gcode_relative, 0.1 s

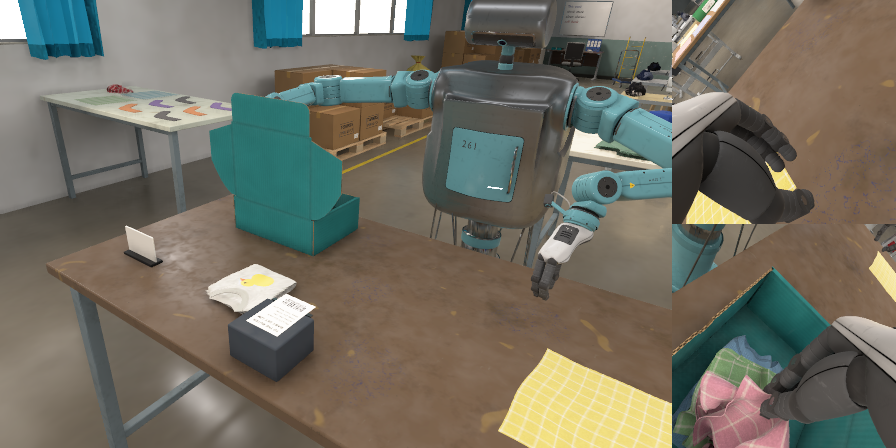R 406 -474 943, 0 -18 -98, 1 98 -18, 0, tips 16 39 126, 22 51 126, 4 49 126. L 508 268 903, 0 0 -100, -98 20 0, 31, tips 16 -24 124, 21 -70 125, 4 -69 125. Base. Camera 1413 339 1395, -76 -50 -42, -56 83 3

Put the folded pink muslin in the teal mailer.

T1 G91 G1 X-0.1 Y7.6 Z-6.2 A-0.8 B0.1 C0.0 S0.2
T2 G91 G1 X0.0 Y0.0 Z0.0 A0.0 B0.0 C0.0 S30.7
